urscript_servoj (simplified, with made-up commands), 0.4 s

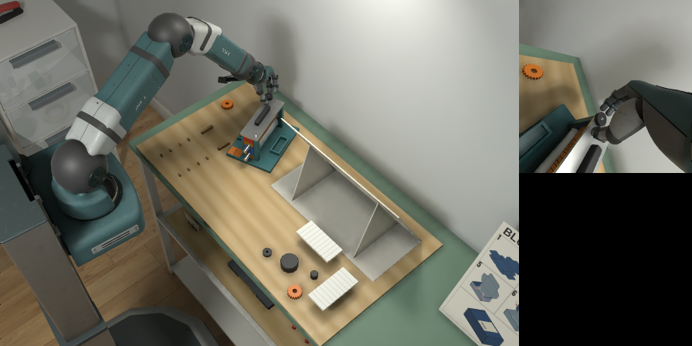R joints -20 61 83 -2 -20, 693 227 142, 13 -18 -98, 81 58 0, 35, tips 15 22 124, 21 72 125, 4 72 125. Torso joints 855. Base. Camera -62 -895 1467, 33 52 -78, 83 -56 -2
servoj([-0.3407, 1.0591, 1.4471, -0.0409, -0.3564])
rq_move(162)
set_thumb([0.015, 0.022, 0.124])
set_index([0.021, 0.072, 0.125])
set_middle([0.004, 0.072, 0.125])
set_torso([0.855])
set_base([0.000, 0.000, 0.0000])

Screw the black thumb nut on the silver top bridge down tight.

servoj([-0.3408, 1.0629, 1.4470, -0.0446, -0.3563])
rq_move(184)
set_thumb([0.015, 0.026, 0.124])
set_index([0.021, 0.068, 0.125])
set_middle([0.004, 0.067, 0.125])
set_base([0.000, 0.000, 0.0002])
